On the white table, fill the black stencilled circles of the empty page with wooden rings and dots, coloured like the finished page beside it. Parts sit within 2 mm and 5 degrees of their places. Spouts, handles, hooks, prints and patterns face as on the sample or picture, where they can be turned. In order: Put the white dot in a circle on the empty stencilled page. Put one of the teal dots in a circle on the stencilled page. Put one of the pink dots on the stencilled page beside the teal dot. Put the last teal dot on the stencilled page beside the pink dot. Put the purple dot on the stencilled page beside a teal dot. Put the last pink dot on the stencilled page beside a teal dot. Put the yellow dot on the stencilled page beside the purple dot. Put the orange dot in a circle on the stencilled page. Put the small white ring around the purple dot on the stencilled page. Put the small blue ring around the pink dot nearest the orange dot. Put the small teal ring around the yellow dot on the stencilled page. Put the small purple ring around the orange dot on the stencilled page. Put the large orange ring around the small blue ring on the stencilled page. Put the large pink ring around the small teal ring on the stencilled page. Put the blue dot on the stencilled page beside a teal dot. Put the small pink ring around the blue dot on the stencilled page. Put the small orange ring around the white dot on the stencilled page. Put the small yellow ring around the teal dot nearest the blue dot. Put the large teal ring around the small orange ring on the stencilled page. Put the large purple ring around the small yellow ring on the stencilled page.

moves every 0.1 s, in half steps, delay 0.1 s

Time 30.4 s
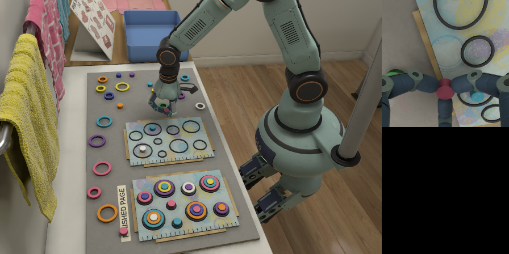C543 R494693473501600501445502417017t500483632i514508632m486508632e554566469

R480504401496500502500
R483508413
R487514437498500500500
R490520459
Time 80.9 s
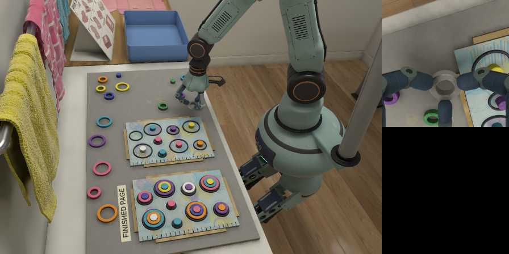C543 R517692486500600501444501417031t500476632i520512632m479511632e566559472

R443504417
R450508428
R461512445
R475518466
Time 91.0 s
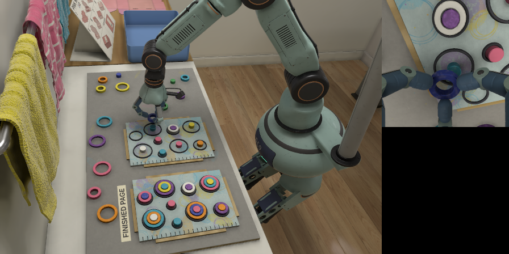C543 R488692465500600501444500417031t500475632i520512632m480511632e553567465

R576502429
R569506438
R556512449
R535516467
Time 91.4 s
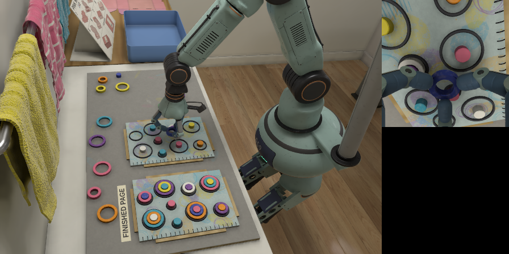C543 R504693451500600501444500417031t500475632i520512632m480511632e560563461

R519516482
R507510493
hold
Ri496495497
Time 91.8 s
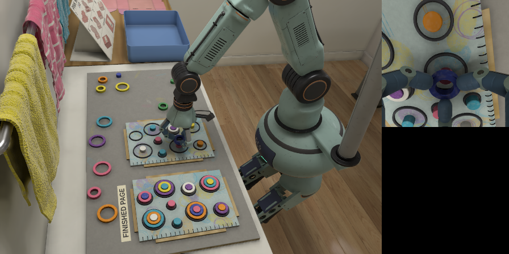C543 R508695447500600500444500417031t500475632i520512632m480511632e560563460

hold
R500502500
R500508500
R498512500
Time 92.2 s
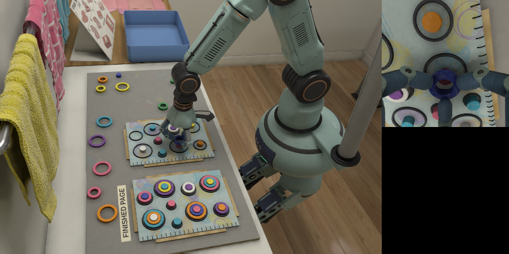C543 R508696447500600500444500417031t500475632i520511632m480511632e560564460

R498516500
R500518500
R502516500
R500512500
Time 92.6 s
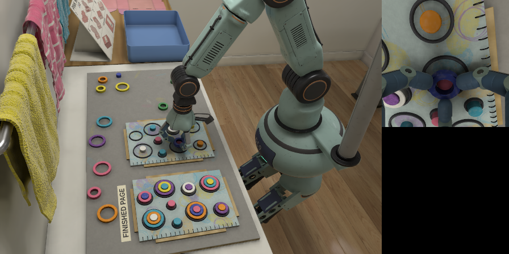C543 R508699447500600500444500417031t500475632i521510632m480511633e557566459

R500510500
hold
R500502500
hold
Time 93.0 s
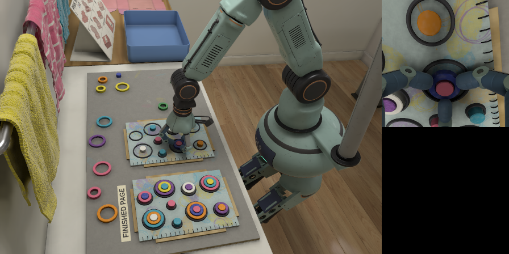C543 R508701447500600500444500417031t500475632i521510632m480511633e556566459

hold
Ri495497498
Rt500502499i498499499m502499499
Rt500499500i501500500m499500500
Rt500497500i503501500m497501500
Rt500496500i504502500m496502500
Rt500497500i504503500m496503500
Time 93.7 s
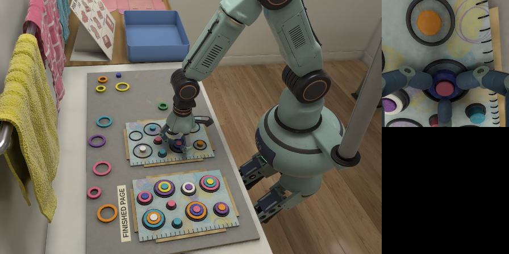C543 R508701447500600500444500417036t500473632i523511632m478512633e556566459

hold
Ri501502500
R500498500
R500490500
R500478500
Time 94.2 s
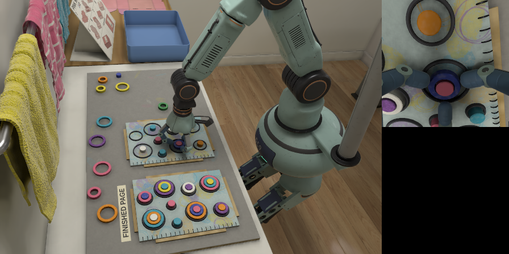C543 R508701447500600500444500417041t500471632i525514632m475514633e557566459

R502472518
R502470544
R502478574
R504488596
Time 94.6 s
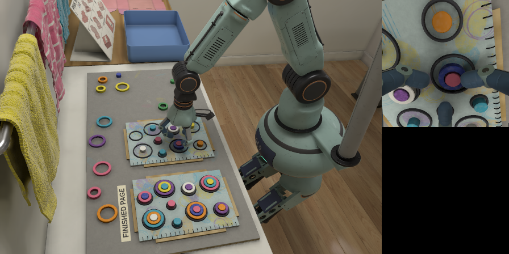C543 R508695454500600500445500417041t500471632i525514632m475514633e561562463

R507496610
R508498612
R506500614
R506500614
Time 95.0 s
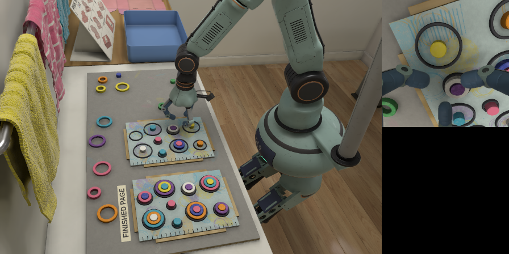C543 R509693477500600499445499417041t500471632i525514632m475514633e562561471

R506502612
R506502612
R506500612
R506500614
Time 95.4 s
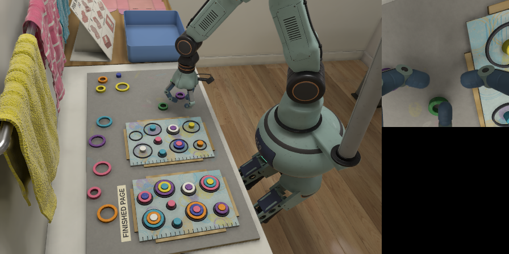C543 R511694502500600499445499417041t500471632i525514632m475514633e560563480

R506500612
R506502614504500500500
R506502614
R505502610
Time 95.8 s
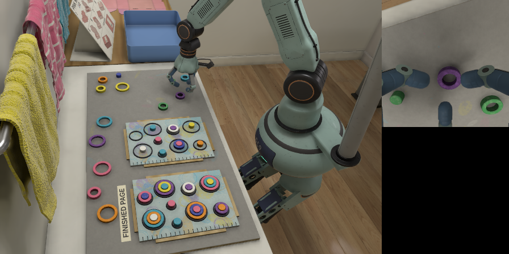C543 R512694526500600499445499417041t500471632i525514632m475514633e557566491

R505506600
R504512590
R503518564
R501520536
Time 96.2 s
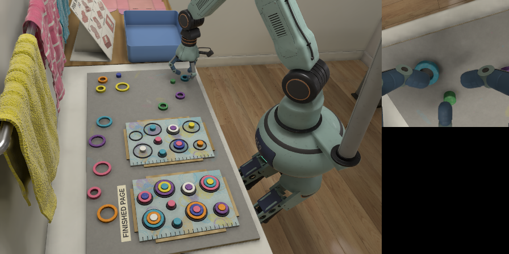C543 R513695547500600499445500417041t500471632i525514632m475514633e555571502

R499514516
hold
hold
hold
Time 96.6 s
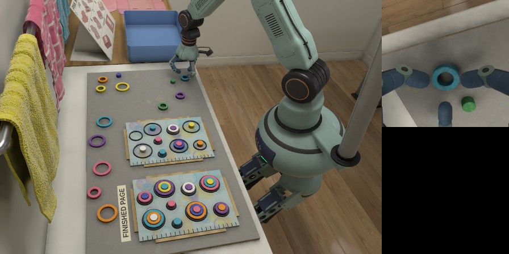C543 R513698550500600500445500417041t500471632i525514632m475514633e554573504

R500500500
hold
R500508500
R498516500
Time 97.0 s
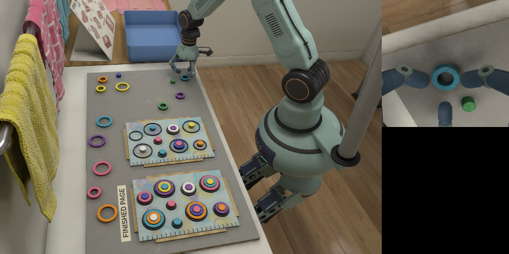C543 R513698550500600500445500417041t500471632i525514632m475514633e554573504

R498520500
R500520500
R500516500
R500510500
